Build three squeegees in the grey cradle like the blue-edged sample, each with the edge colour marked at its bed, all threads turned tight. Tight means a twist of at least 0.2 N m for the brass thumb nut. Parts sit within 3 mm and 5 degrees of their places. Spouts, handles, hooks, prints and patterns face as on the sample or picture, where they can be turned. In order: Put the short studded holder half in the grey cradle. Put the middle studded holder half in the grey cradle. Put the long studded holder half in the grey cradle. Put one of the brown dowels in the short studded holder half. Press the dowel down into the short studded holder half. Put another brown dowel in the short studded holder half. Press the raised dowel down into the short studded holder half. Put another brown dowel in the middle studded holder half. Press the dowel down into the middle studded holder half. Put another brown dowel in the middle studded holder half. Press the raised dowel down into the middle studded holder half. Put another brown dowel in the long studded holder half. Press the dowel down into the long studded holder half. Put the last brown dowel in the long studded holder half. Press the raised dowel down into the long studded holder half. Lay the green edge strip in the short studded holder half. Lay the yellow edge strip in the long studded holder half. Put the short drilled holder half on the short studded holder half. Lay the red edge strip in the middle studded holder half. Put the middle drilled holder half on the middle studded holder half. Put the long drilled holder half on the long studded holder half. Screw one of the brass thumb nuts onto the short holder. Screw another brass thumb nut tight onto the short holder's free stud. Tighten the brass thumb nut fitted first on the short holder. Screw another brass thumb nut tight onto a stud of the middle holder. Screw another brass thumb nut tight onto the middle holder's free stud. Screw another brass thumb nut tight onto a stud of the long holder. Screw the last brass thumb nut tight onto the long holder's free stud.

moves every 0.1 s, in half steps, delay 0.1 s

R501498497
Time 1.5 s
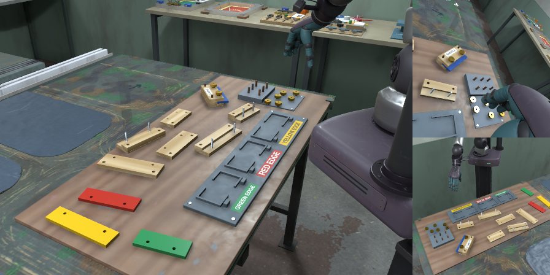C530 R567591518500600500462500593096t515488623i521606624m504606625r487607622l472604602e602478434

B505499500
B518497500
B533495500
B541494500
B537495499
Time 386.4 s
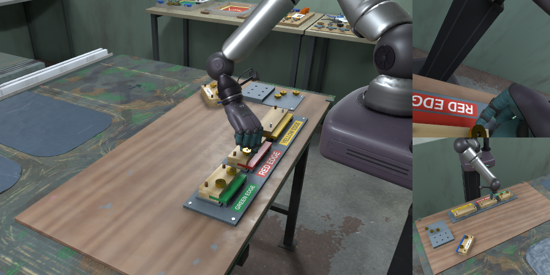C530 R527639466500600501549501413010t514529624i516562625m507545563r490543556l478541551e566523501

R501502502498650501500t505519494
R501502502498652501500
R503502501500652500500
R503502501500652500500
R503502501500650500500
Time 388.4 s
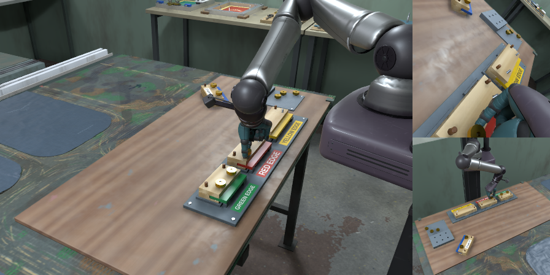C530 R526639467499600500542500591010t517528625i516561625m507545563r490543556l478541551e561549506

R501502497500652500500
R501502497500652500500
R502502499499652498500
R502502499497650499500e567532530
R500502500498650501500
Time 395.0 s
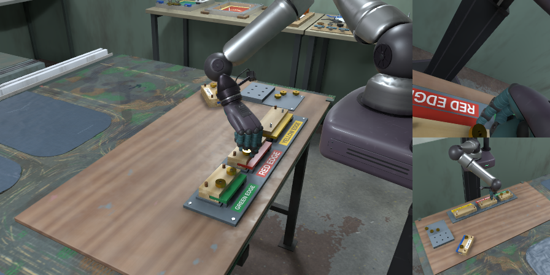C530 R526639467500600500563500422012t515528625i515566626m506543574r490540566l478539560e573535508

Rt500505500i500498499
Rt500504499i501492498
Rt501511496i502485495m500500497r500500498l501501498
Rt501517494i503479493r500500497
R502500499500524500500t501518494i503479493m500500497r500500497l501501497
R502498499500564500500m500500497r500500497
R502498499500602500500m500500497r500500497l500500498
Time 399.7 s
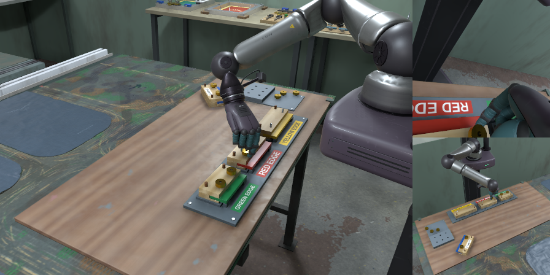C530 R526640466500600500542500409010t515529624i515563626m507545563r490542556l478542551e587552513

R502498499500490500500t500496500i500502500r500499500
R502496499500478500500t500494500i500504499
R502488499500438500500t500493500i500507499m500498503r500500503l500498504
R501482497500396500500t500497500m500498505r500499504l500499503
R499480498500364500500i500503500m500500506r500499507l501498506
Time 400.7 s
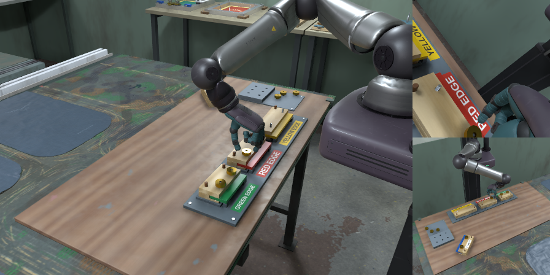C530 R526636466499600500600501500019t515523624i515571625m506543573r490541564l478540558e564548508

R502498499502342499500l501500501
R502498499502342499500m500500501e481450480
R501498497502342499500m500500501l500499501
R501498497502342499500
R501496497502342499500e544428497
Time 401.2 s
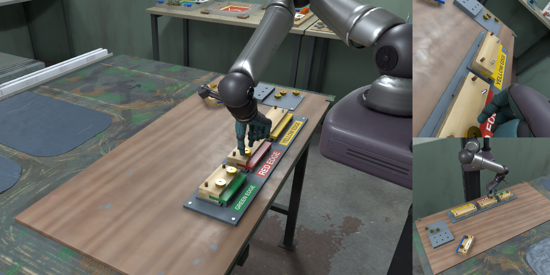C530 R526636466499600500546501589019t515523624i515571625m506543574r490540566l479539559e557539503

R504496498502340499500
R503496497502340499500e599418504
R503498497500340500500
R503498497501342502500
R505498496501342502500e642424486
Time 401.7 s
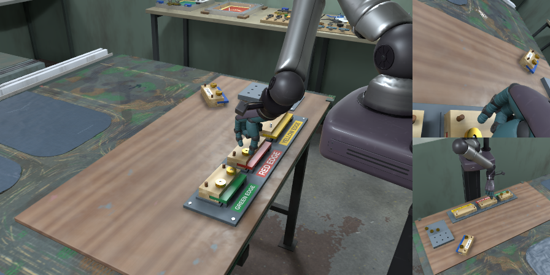C530 R525636466500600500442500581019t515523624i515571625m506543574r490540566l478539560e570523502

R507498497501340502500
R508498499500340500500
R510498502502340499500
R511500506502340499500e581538522
R510500509502342499500e550564536
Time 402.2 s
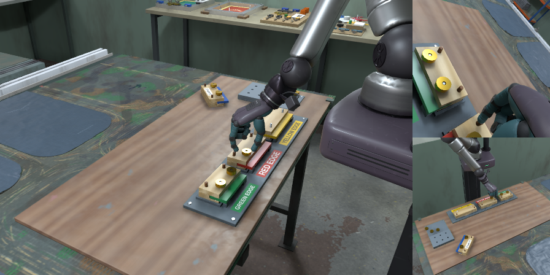C530 R525636465499600500401499485019t515523624i515571625m506543574r490540566l478539560e594512500

R508500510500342500500e508576540
R503498507499342498500e464576539
R500498506499342498500e429568532
R500496504499342498500
R499498503499342498500
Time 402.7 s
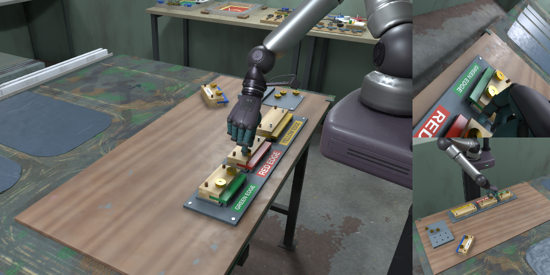C530 R526636466499600501469501405019t515523624i515571625m506543574r490540566l478539560e595525507

R498500501499342498500
R496506500499342498500
R496512500499342498500
R495518498501350497500
R497514497501392497500
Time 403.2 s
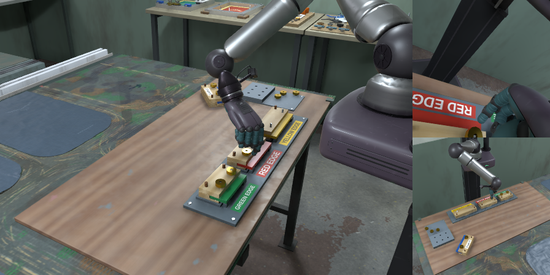C530 R526637466499600500571501429019t515523624i515571625m506543574r490540566l478539560e570532506

R497508499501438497500
hold
hold
hold
Rt499500500
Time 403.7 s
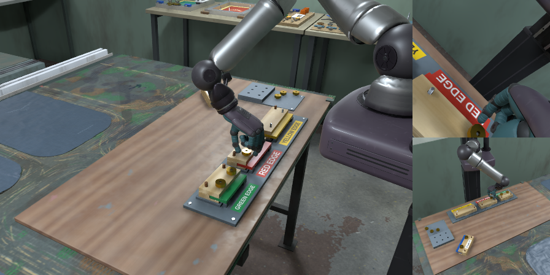C530 R526639466500600500595500470019t516523624i515571625m506543574r490540566l478539560e559533502

Rt499504500i500496500
hold
Rt500504500i500496500
Rt500504500i500496500
Rt500504500i500496500
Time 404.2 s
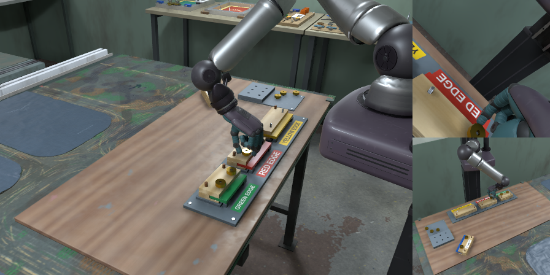C530 R526639466500600500595500470013t515527624i515567625m506543574r490540566l478539560e559533502

Rt500499500i500496500
Rt500501500i500499500
Rt501508498i501493498m500500499r500500499l501501499
Rt501515496i502487496m500500497r500500497l501500497
Rt502519494i503483494
R502498499500524500500m500500497r500500497l501500497e517508510
R502498499500566500500i502483494m500500497r500500497l501501497
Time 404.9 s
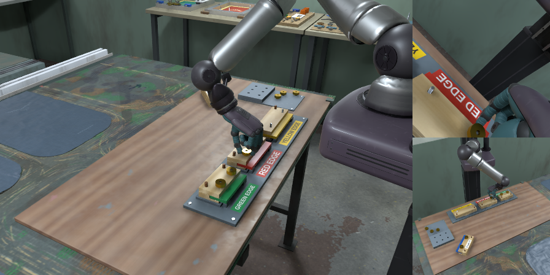C530 R526639466500600500595500470009t515530624i516564625m506544572r490540563l479539557e559533502

R503500501500606500500m500500497
R503500501500630500500m500500497r500500497l500500498
R502498499500640500500m500500497l500500498e613496531
R502498499499642503500m500500497r500501497l500500498
R502498499499644503500
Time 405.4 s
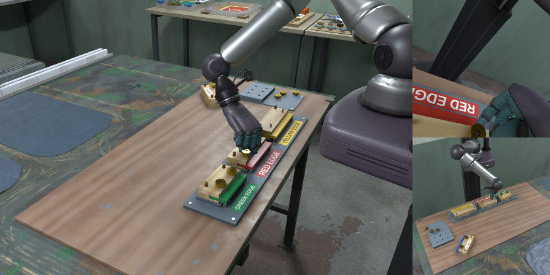C530 R526639466500600501558500418009t514530624i515563625m506544567r490540559l479540554e572533507

R502498499499644503500m500500497l500501499
R502498499498644501500t503518494r499501498l500501499
R502498499498644501500
R502498499498644501500m500501499r499501499l500501499
R502498499501644502500
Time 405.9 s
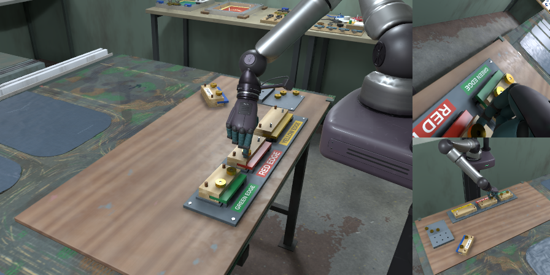C530 R526640466500600500464500407009t514530624i515563625m507544564r490542557l479541552e595527508

R501498497501644502500
R501498497501642502500
R501498497501642502500e438464481
R502498499501640502500
R504500500502638499500t505520494i502486495r500501499
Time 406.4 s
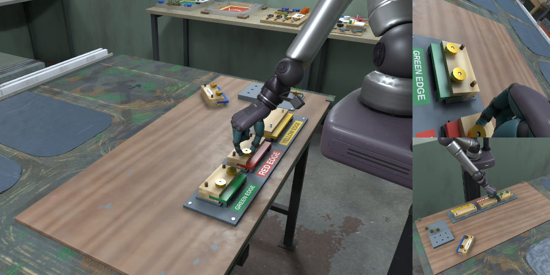C530 R525639466500600499402500479010t513528624i515562624m507545563r490542556l478541551e595516503

R504500500502638499500e392544513
R506500500503638497500
R506500498503640497500e379584512
R506500498503640497500
R505500496503642497500e395598503
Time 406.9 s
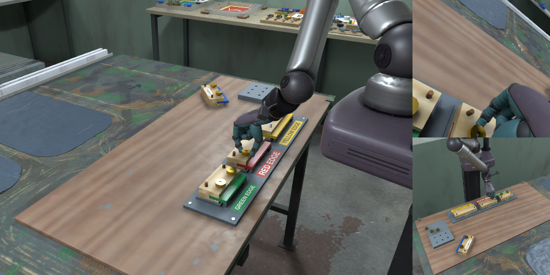C530 R525640467499600498427500569010t513528624i515562624m507545563r490543556l478542551e575524504

R503498497503642497500t506521494i502487496
R502498495501644497500e430590499
R502498495501644497500
R503500497501644497500e458546492
R501500497501642497500
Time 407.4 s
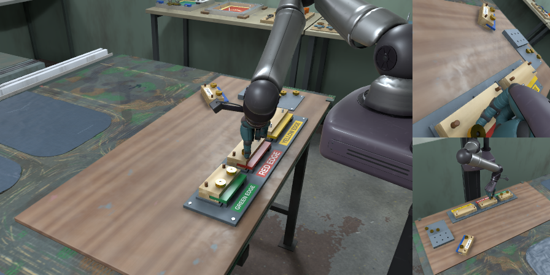C530 R526640466499600499517501598009t515529624i515562625m507545563r490543556l478542551e559541504

R499498498502644499500
R498500496500644500500
R499500498500644500500e535542522
R499500498498644501500t504519494i503484495
R500500500498644501500
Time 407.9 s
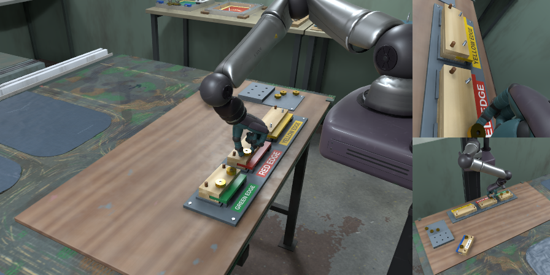C530 R526640466500600501592500540009t515530624i515563625m507545563r490543556l478542551e558548505

R500500500498644501500e582530531
R500500500498644501500
R500500500498644501500e615526530
R500500500498644501500
R500500500498622501500
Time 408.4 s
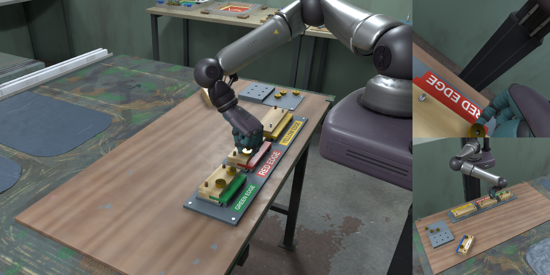C530 R526640466500600501584500445009t515530624i516563625m507545563r490543556l478542551e574553511

R502500499498580501500
hold
hold
R499500498
hold
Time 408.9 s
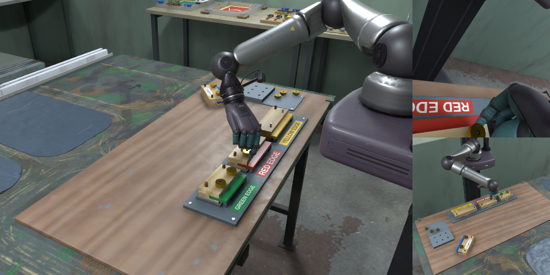C530 R526640466500600500543500410009t515530624i516564625m507545563r490543556l478542551e588555514

Rt503514496i501487496
R502500499500498500500t500505499i500496499
R502500499502496499500t499499500i500501500
R501498497502490499500t500497500i501503500
R501496497500478500500t500495500i501505500
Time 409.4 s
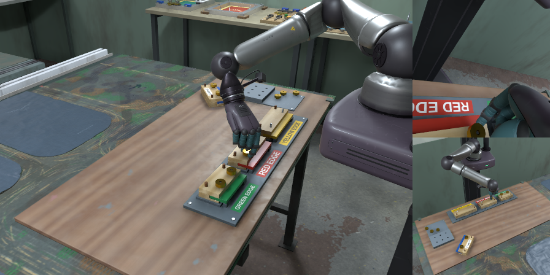C530 R526640466500600500544500410011t516529624i516565625m507545563r490543556l478542551e588555514

R501488497501440502500t500494500i500505500m500499505r500498504l500500503e448496494
R502482499501398502500t499496500i499503500m500498507r500499504l500499503e414488486
R499480498500364500500m500498508r500498507l501498506e389482479
R499484498502348499500m500500506l500499503e384478473
R499488498501342497500m500501504r500500504l500500503
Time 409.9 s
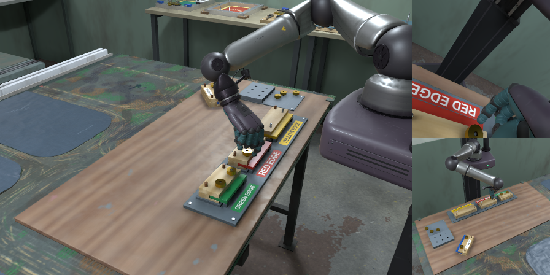C530 R526638466499600500579501439018t515523624i516570625m507543570r490541560l478540554e577553512

R502494499501342497500r500500502l500500502e395444457
R502496499501340497500r500500502
R502496499502340499500r500500502
R502496499502342499500m500500501r500500502l501500501
R502498499502342499500
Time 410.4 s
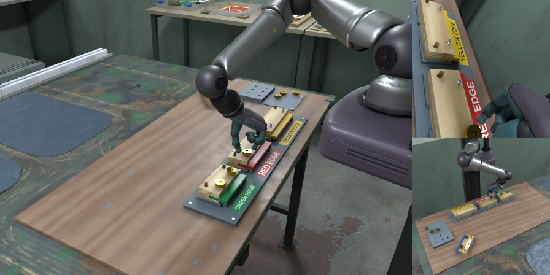C530 R526637466499600500591501542019t515523624i515570625m507544573r490541565l478540558e558544504

R502498499502342499500e497442482
R501498497502342499500l500499501
R501498497502342499500e542434497
R501496497502342499500
R503496497500342500500e599420504
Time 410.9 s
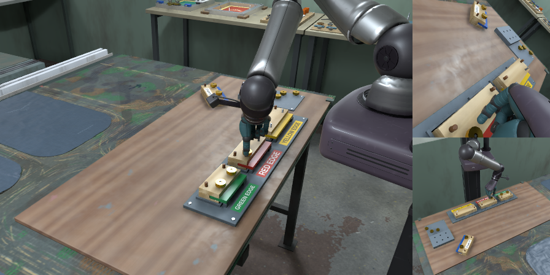C530 R526637466500600500504500600019t515523624i515570625m507543574r490540566l478539560e558531501

R505496496500340500500
R505498496500340500500e639418496
R505498496501340502500
R506498498501340502500
R509498501500340500500
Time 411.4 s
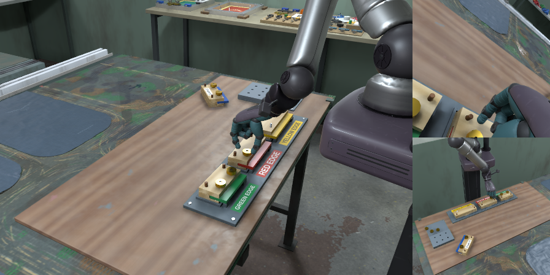C530 R525636466500600500413500549019t515523624i515570625m507543574r490540566l478539560e579515500

R512500504502340499500
R513500505502342499500e595550530
R513502510502342499500e563576541
R506500510500342500500
R503498507500342500500
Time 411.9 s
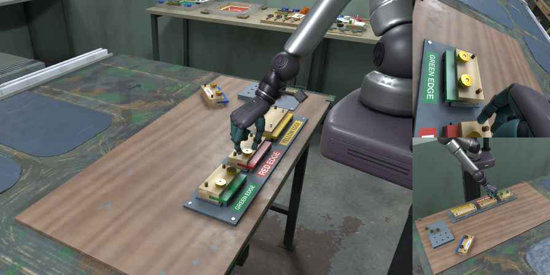C530 R526636465500600501417500444019t515523624i515570625m507543574r490540566l478539560e599517503

R500498506499342498500
R500498504499342498500
R497498503499342498500
R496500502499342498500
R496504500499342498500
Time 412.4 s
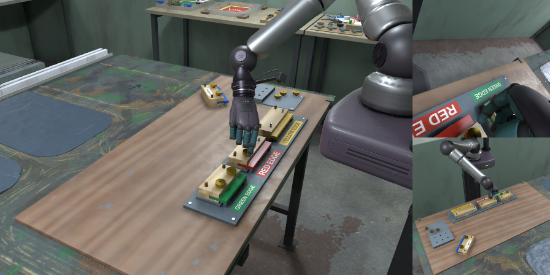C530 R527637466499600501513501401019t515523624i515570625m507543574r490540566l478539560e587530509

R497512499498342496500
R497518499500350496500e376522468
R497516499501392497500
R497508499501438497500
hold
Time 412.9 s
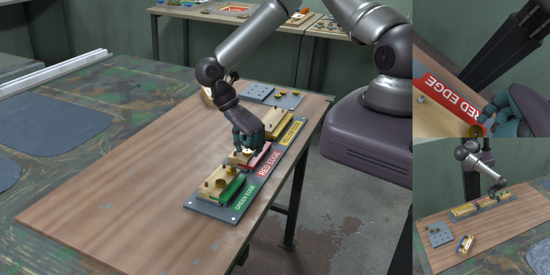C530 R527639466500600500592500460019t515523624i515570625m507543574r490540566l478539560e563535504

R499500498
Rt499501500
hold
Rt499505500i500495500
hold
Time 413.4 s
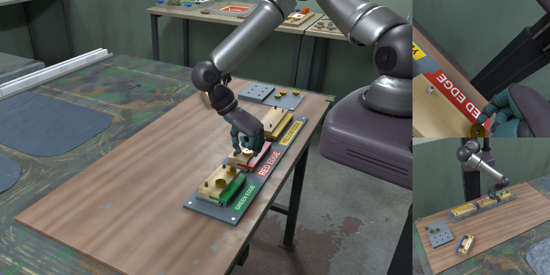C530 R526640466500600500596500471018t516524624i515570625m507543574r490540566l478539560e560535503

Rt499504500i500495500
Rt500504500i500495500
Rt500504500i499500500
Rt500501500i500498500
Rt500507498i501491498m500500499r500500498l501500499
Rt501514496i503484495m500500497r500500497l501500497
Rt501518494i503481493
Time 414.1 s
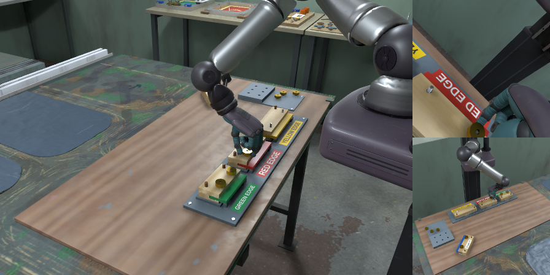C530 R526640466500600500596500470010t515529625i515565626m507544574r490540566l479539560e560535503

Rm500500497r500500497l501500497
R503498501501524502500t501519494i502481494m500500497r500500497l501501497
R503498501501566502500i503481494m500500497
R503498501501606502500m500500497r500500497l500500498
R503500501498630501500t503519494m500500497l500500498
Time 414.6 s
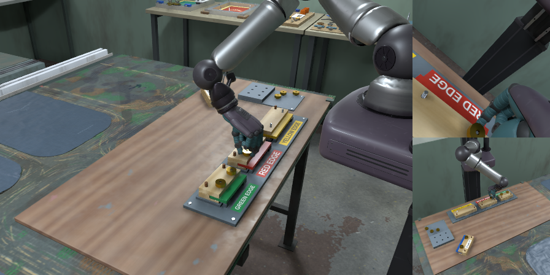C530 R526640466500600501588501453009t514530624i515563625m507544569r490540561l479540555e562535504

R502500499498638501500e613500531
R502500499498642501500m500500497r500501497l500501498
R502498499498644501500
R502498499498644501500t505519494m500500497
R502500499498644501500
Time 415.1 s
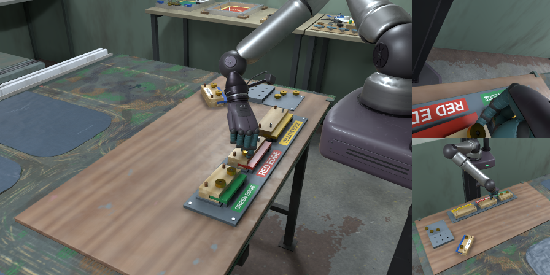C530 R526640466500600501513501401009t513530624i516563625m507544565r490541557l479540552e583534509

R502500499498644501500m500501498r500501499l500501499
R502500499501644502500
R502500499501644502500
R501500497501644502500i502483494r499501499l500501500
R501500497499644503500
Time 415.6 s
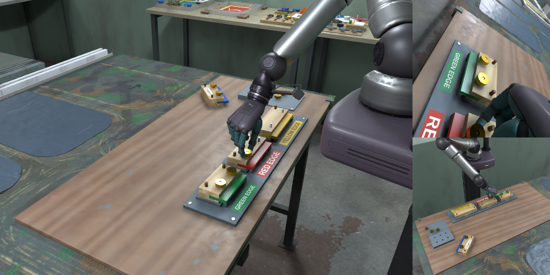C530 R526640466501600500424501435009t514529624i516562625m507545562r490542556l478541551e599524506

R501500497501644502500e425454475
R502498499501642502500
R504500498502642499500
R504500498502640499500t507522494i502486495r500501500e383540506
R507500497501642497500
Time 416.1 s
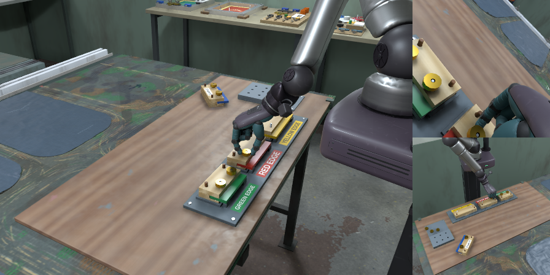C530 R525640466499600499404499527010t512528624i516561625m507545562r490543556l478542551e587516502

R507500497503642497500e376578509
R507500495503642497500e380588505
R504500494503642497500e394592501
R502500495501642497500
R502500495501642497500e434584497
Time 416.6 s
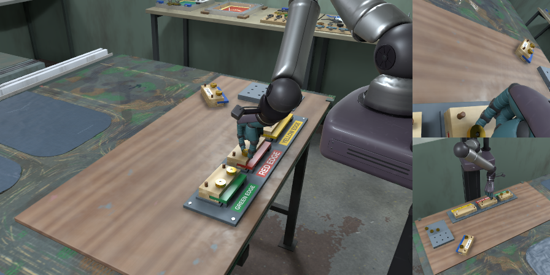C530 R526640467499600499469500595010t513528625i515561625m507545562r490543556l478542551e565530503

R501500493501642497500
R500500496501642497500t508521493
R500500496499644498500e480538500
R500500496500644500500
R498500496500620500500
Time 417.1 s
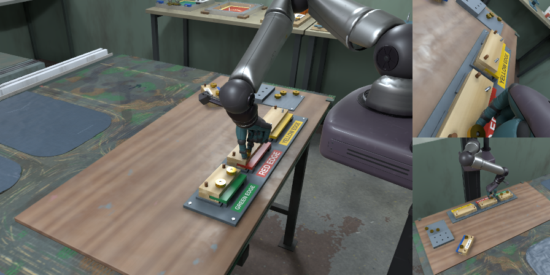C530 R526640466500600500562500578009t513529624i515562625m507545562r490543556l478542551e556543503

R499500498500578500500
hold
Rt509520494
hold
hold
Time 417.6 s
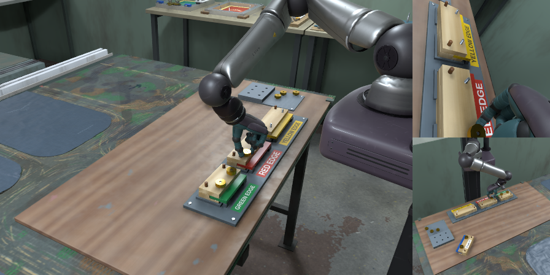C530 R526640466500600501589500545009t513529624i515563625m507545562r490543556l478542551e557546504

R500500500500502500500t509525491i504479492m500500501
Rt510537483i507467484l501499501
R500500500500504500500t511544477i509461478
R500500500500524500500t510544476i508460477
R500500500498546501500i509460477l500500499
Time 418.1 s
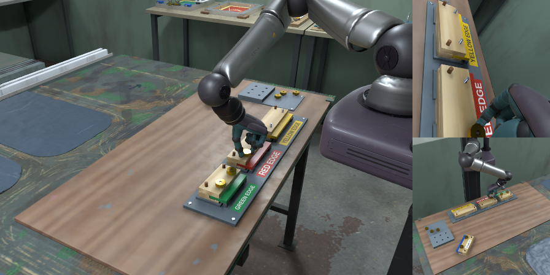C530 R526640466500600501590499543008t514531624i515563625m507545563r490543556l478541552e556546504

R502500499498564501500
R503500501499570503500
R502500499501566502500
R502500499500556500500
R502500499500548500500t515543476m500500499e527516513
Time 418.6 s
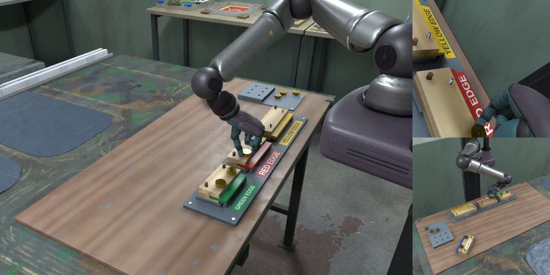C530 R526640466500600501600500504007t511531624i516563625m507545563r490543556l478541551e560548506

R502500499498544501500
R502500499498542501500
R503500501500542500500
R503500501500542500500
R503500501501544502500
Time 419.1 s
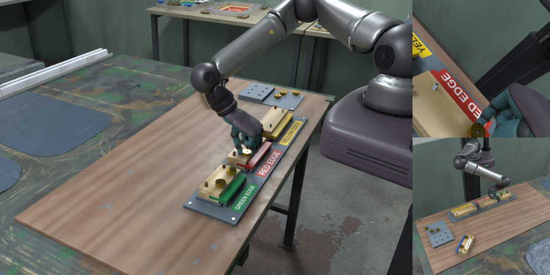C530 R526640466500600500597500474008t515531624i516563625m507545562r490543556l478541551e565550508

R502500499501544502500
R502500499500542500500
R502500499500534500500
R502500499500526500500
R502500499499520503500
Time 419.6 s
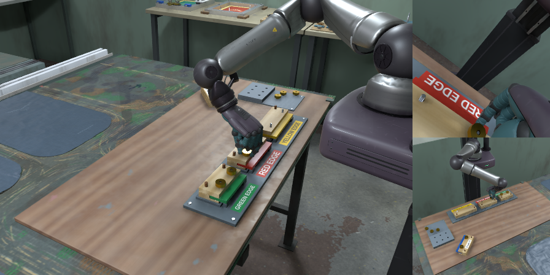C530 R526640466501600500586500449008t513531624i516563625m507545562r490543556l478541551e571551510

R502500499499516503500
R502500499500514500500
R502500499500514500500e512508504
R502500499500516500500t515543476
R502500499501516502500
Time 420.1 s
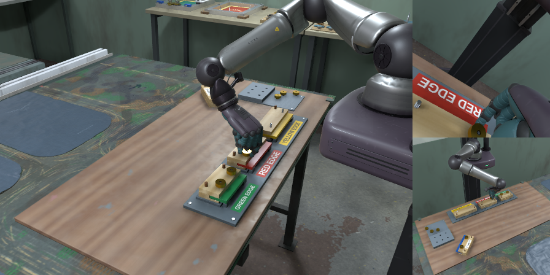C530 R526640466500600500581500441007t512531624i516563625m507545562r490543556l478541551e573551511

R501500497501516502500
R501500497500516500500
R502500499500516500500
R502500499500496500500t517543475
hold
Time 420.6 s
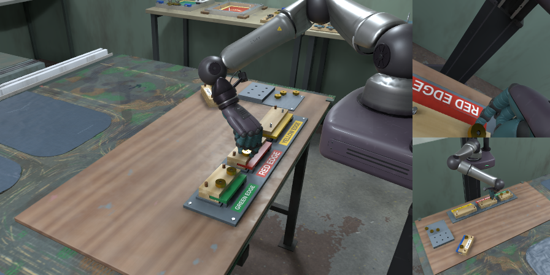C530 R526640466500600500575500433007t512531624i516563625m507545562r490543556l478541551e576552512

hold
hold
hold
R503500501500506500500
R503500501500514500500
R503500501500522500500
